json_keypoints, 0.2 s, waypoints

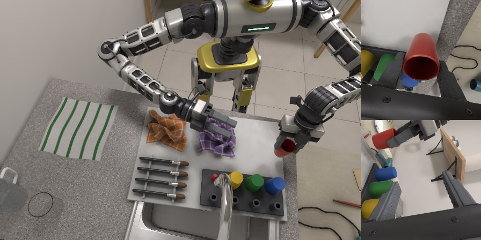R 429 -164 369, 58 82 0, 0 0 100, 67. L 491 29 301, 24 -10 -96, 35 94 -1, 51. Base. Camera 702 -379 1011, -45 10 -89, 16 99 3
{"right": {"points": [359.4, -261.9, 369.2, 428.7, -164.0, 325.7, 428.6, -163.9, 412.5]}, "left": {"points": [461.5, 41.1, 417.2, 503.0, 61.8, 301.0, 478.5, -4.4, 301.9]}, "base": [0.0, 0.0, 0.000]}

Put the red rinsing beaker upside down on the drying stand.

{"right": {"points": [359.4, -261.8, 369.1, 428.8, -163.9, 325.7, 428.6, -163.8, 412.5]}, "left": {"points": [461.9, 44.6, 435.6, 501.1, 57.6, 317.9, 477.9, -6.6, 323.0]}, "base": [-0.1, 0.0, 0.000]}
